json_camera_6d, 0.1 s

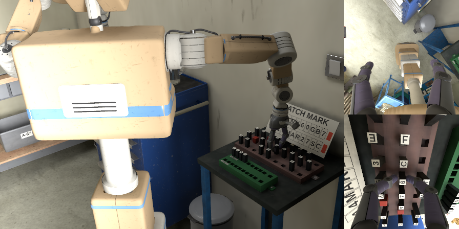R 421 132 1505, 3 91 41, -82 26 -51, 17, tips 0 -17 146, 0 17 147. L -271 -210 1556, 7 90 43, 99 -3 -11, 126, tips 0 75 146, 0 -74 147. Base. Camera 859, -8 -90 -44
{"right": {"position": [0.421, 0.132, 1.505], "rotation": [0.566, 0.320, -0.760, -0.823, 0.258, -0.505], "gripper": 0.017, "thumb": [0.000, -0.017, 0.146], "index": [0.000, 0.017, 0.147]}, "left": {"position": [-0.271, -0.210, 1.556], "rotation": [0.091, -0.440, 0.893, 0.993, -0.026, -0.114], "gripper": 0.126, "thumb": [0.000, 0.075, 0.146], "index": [0.000, -0.074, 0.147]}, "base": [0.000, 0.000, 0.000]}

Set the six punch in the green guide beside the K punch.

{"right": {"position": [0.420, 0.132, 1.505], "rotation": [0.566, 0.321, -0.760, -0.824, 0.260, -0.504], "gripper": 0.017, "thumb": [0.000, -0.017, 0.146], "index": [0.000, 0.017, 0.147]}, "left": {"position": [-0.271, -0.210, 1.555], "rotation": [0.091, -0.439, 0.894, 0.993, -0.027, -0.114], "gripper": 0.126, "thumb": [0.000, 0.075, 0.146], "index": [0.000, -0.074, 0.147]}, "base": [0.000, 0.000, 0.000]}
